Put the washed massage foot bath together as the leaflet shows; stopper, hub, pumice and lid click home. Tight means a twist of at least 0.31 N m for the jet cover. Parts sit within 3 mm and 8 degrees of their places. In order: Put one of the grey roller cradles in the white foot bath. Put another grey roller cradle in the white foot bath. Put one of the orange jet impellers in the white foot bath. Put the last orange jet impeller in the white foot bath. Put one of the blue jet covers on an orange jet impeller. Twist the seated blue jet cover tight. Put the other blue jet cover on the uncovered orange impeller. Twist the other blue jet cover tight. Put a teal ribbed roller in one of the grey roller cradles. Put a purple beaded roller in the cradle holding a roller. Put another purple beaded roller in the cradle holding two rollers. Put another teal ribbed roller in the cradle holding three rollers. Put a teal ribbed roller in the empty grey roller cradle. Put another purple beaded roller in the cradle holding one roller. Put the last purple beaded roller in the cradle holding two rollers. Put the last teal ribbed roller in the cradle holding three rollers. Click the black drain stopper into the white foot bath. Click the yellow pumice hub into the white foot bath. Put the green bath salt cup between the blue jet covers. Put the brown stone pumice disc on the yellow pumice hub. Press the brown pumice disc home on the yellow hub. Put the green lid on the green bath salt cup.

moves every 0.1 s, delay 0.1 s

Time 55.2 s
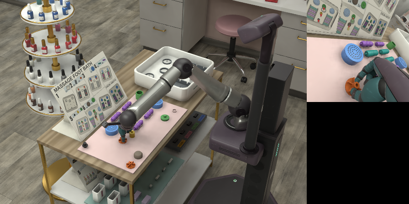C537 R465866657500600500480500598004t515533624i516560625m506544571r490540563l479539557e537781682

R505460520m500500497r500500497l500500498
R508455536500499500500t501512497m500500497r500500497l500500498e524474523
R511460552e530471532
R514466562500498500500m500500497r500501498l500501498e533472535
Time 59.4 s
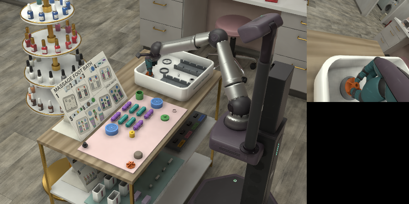C537 R497857792500600497472503596004t515533624i516559625m507545563r490543556l478542551e583771735

R500506500
R501506499
R501506499
R501505499
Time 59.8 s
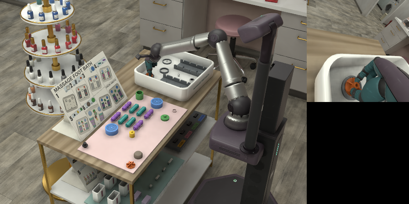C537 R496859792500600497471503596004t515533624i516559625m507545563r490543556l478542551e582772736

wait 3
R501500500t501506498i501494498
R501499500t500499500i500500501
R501498500t500498500i500502500
R501496500t500496500i499504500
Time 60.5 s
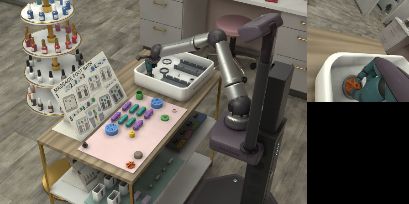C537 R496860792500600497471503596005t515532624i516560626m507545563r490543556l478542551e582772736

R501485499t500492500i499509499m500500502r500499502l500499501e504498500
R501472496500499500500t500492500i499510500m500497504r500497503l501497503
R499461483500497500500t500495500i500506500m500500505r500498506l500498504
R498456467501495500500t500499500i500501500m500500506r500499504l500500505
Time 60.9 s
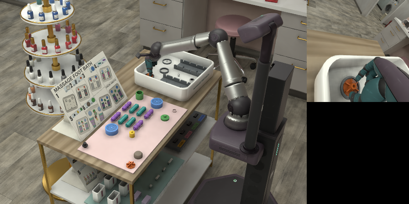C537 R497855791500600497471503596017t515524624i515570625m507543566r490541558l478540553e583771735

R496462449501493500500m500500506l501499505
R496471437500493500500t500501500m500500502r500500502l501499504e511475472
R495482429500492500500m500500502r500500502e508478472
R495489426500492500500m500500502r500500502e506481473
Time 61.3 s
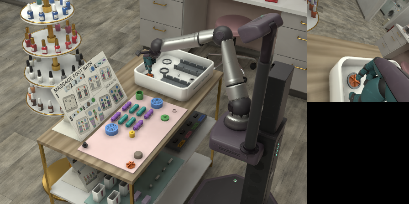C537 R495844776500600498464502593018t515524624i515570625m507543571r490540563l479539558e587763727

R495494425500492500500r500500502l500500501e503483473
R495497425500492500500m499500502r500500502e501485474
R495499425500492500500r500500502e499487475
R495499424500492500500e497489476
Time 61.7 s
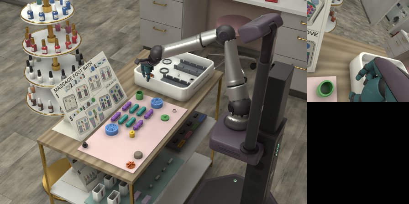C537 R492842752500600499456501590017t515524624i515570625m506543573r490540565l478539560e588757718

R495499425500492500500e496491478
R495500425500492500500
R495500425500492500500
R496500425500492500500
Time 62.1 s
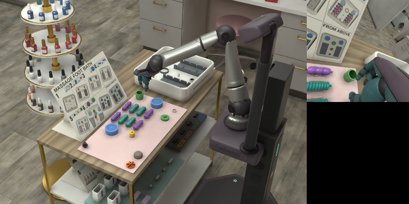C537 R489842728500600499449501586017t515524624i515570625m506543574r490540566l478539560e587754711

R496500425499492500500e487498485
R496501425499492500500e484501488
R495501426500493500500e481503489
R495501425500492500500e478505488
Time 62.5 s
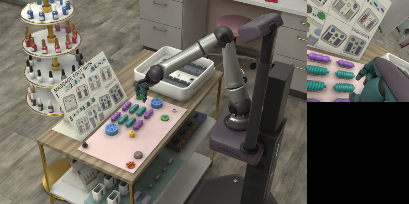C537 R487842704501600499441501581017t515524624i515570625m506543574r490540566l478539560e583752705

R495501425500492500500e475506487
R495502425500492500500e472507486
R495503426500492500500e469509484
R496503426500492500500e467511482
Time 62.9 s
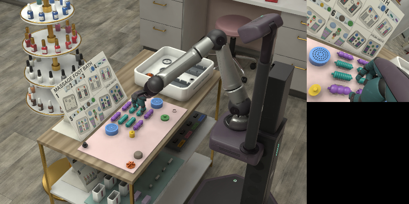C537 R484843680501600500435501576017t515524624i515570625m506543574r490540566l478539560e576754701

R496504426500492500500e466513479
R496505425500492501500e464515476
R495505425500492501500e464517473
R495507425500492501500e464519470
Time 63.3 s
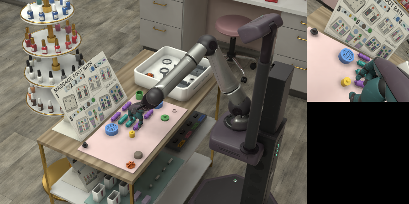C537 R481845656501600500428500570017t515524624i515570625m506543574r490540566l478539560e565758695

R495508426500492500500e464521466
R496511427500492500500e466523463
R496514428500493500500e467525460
R497517432500493501500e470527459
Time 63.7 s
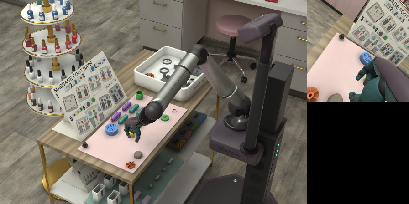C537 R478848633501600500422500563017t515524624i515570625m506543574r490540566l478539560e553764685

R497520444499494501500
R499522460499495501500
R500516478
R501509490
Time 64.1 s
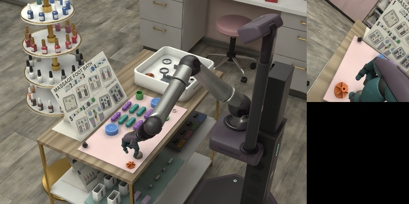C537 R477854615500600500419500558017t515524624i515570625m506543574r490540566l478539560e544772674

R501503496500499500500
R501500499
hold
hold
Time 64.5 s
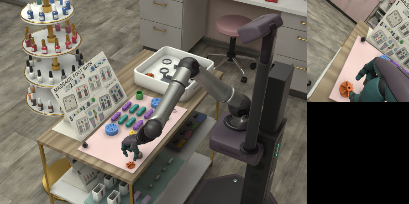C537 R477856614500600500418500557017t515524624i515570625m506543574r490540566l478539560e543774672

R501506501
R501513501
R501520501
R501522501
R501521500
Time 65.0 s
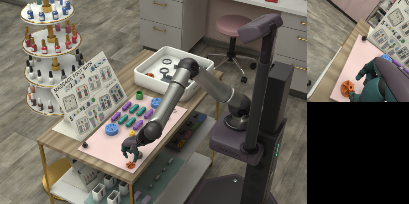C537 R476859614500600500418500557017t515524624i515570625m506543574r490540566l478539560e542775672

R501517500
R501511500
hold
hold
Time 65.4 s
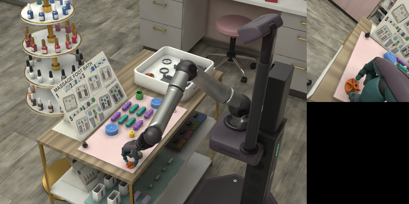C537 R476865614500600500418500557017t515524624i515570625m506543574r490540566l478539560e540777671

hold
hold
Rt500505500i500495500
hold
Rt500505500i500495500
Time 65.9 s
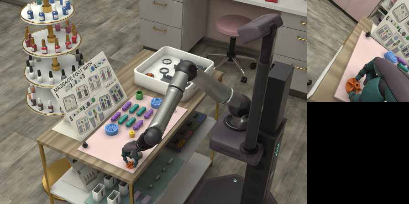C537 R476866614500600500418500557015t515525624i515569625m506543574r490540566l478539560e540777671

Rt500504500i500495500
Rt500504500i500495500
Rt500504500i501494500
Rt500502500
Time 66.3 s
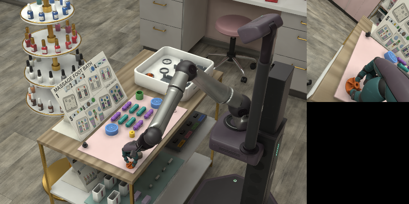C537 R476866614500600500418500557008t515530625i515564626m506543574r490540566l478539560e540777671

Rt500504498i501495498
Rt501509497i501492497m500500498r500500498l501501498
Rt501513496i501489496m501500497r500500497
R501492501i501490497r500500497l501500497
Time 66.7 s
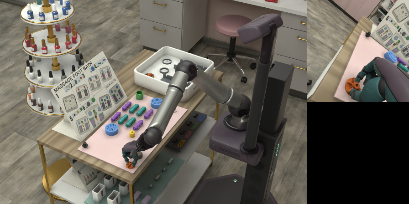C537 R476866614500600500418500557005t515531624i516561625m506543574r490540566l478539560e540777671

R502478503m500500497r500500497l500500498e505494505
R503465513m500500497r500500497l500500498e512485514
R506457528i502489497m500500497r500500497l500500498e520476526
R509458545e528469536
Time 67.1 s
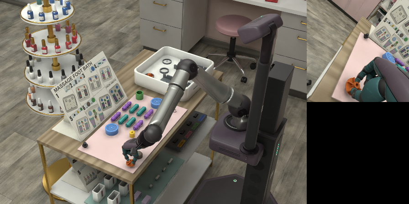C537 R477861615500600500418500557003t515533624i516560625m506544570r490540561l479540556e542775672

R512464558m500500497r500501497l500501498e534467542
R514471565e539468543
R514478569m500500497r500501498l500501498e543470541
R515483571e546473538
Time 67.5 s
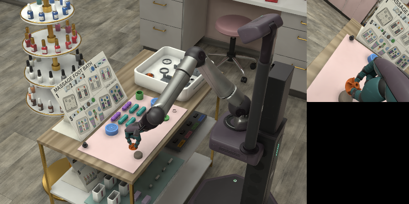C537 R479850628500600500418500557003t515533624i516560626m507544567r490541559l479540554e552765685

R515486572m500501498r499501498l500501498e548475534
R515488572e550477529
R515490572e551480523
R515492572t502511497m500501499r500502499e551482518
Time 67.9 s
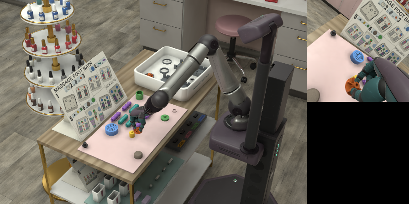C537 R485844653500600500418500557004t515533624i516560626m507545564r490542556l478542551e568756696

R515493573e551484513
R515494573e548486509
R515495573e545489505
R515496573e541491503
